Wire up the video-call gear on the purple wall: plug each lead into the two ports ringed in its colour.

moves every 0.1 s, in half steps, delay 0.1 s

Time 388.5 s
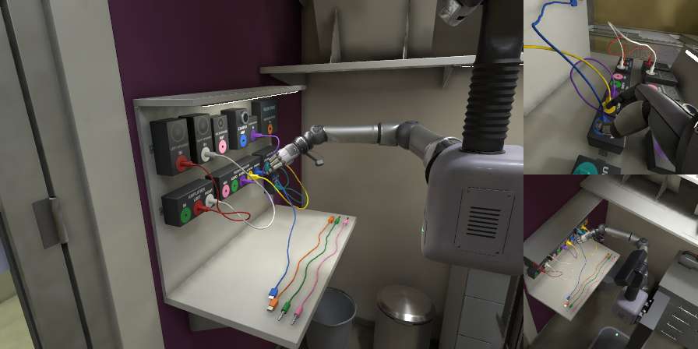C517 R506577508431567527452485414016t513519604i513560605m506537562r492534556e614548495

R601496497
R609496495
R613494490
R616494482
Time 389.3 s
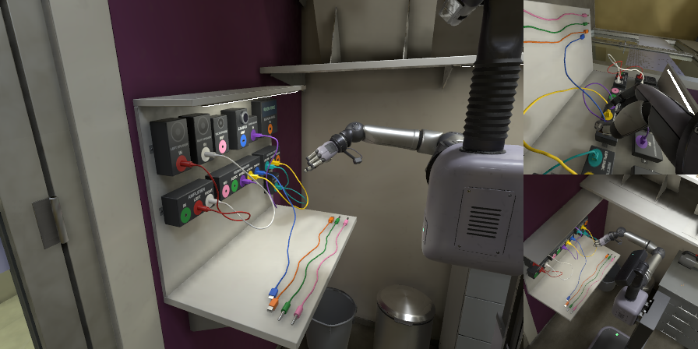C517 R537576505431567527452485414016t513519604i513560605m506537562r492534556e643556486

hold
hold
hold
hold
hold
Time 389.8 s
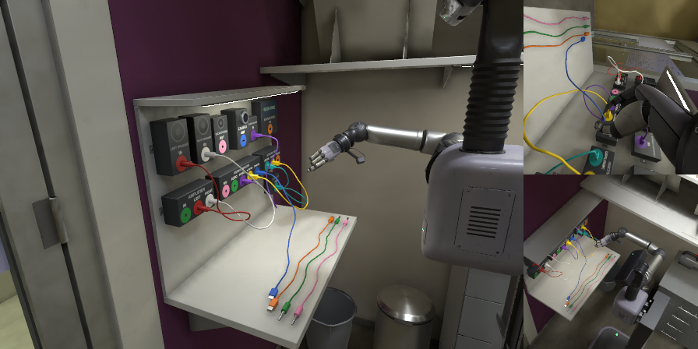C517 R538576505431567527452485414016t513519604i513560605m506537562r492534556e645557485

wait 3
R498500498 B499496500
B498483500
B497469500
B497461500
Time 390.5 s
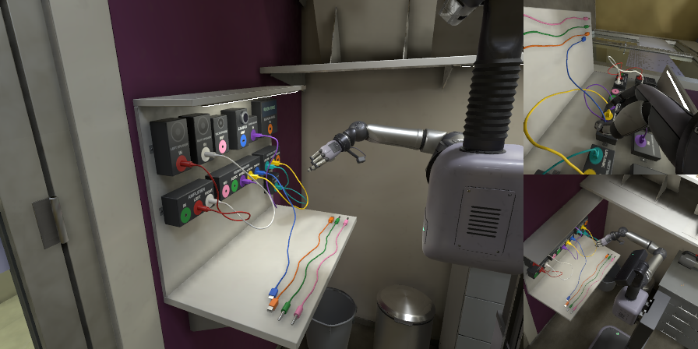C517 R540576507431567527452486414016t513519604i513560605m506537562r492534556e646557487

B498466500
B499480500
hold
R489494483502500498500
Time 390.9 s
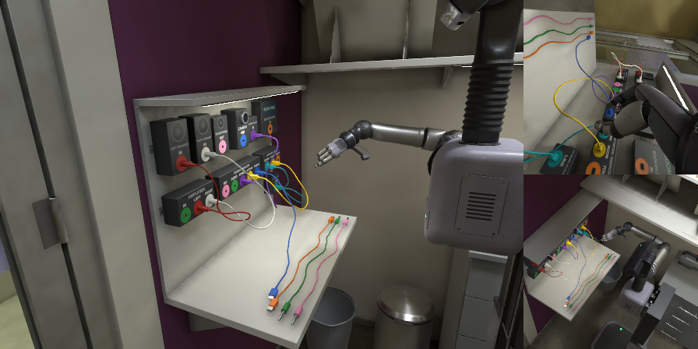C517 R547577520431567527452484414016t513519604i513560605m506537562r492534556e653557498

hold
R502500504
hold
hold
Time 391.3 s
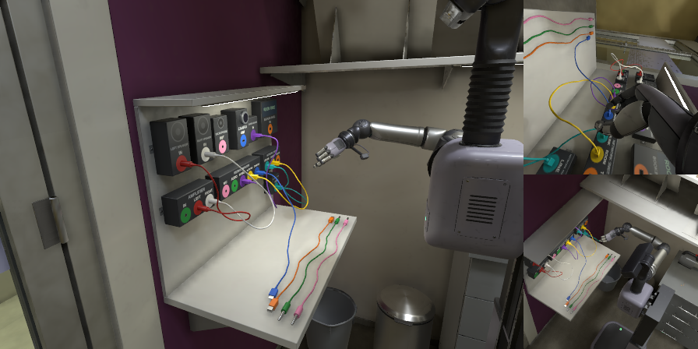C517 R546576518431567527452485414016t513519604i513560605m506537562r492534556e652557498

hold
hold
hold
hold
